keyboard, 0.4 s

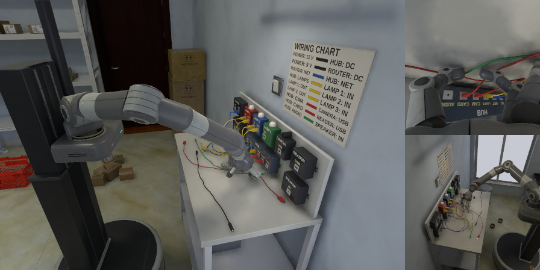R 215 662 899, 35 85 41, -70 -5 71, 29, tips 0 -27 158, 30 126 156, 0 25 160, -30 125 157. Camera 671, 0 45 89, 100 1 0

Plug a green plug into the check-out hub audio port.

> d2 f5
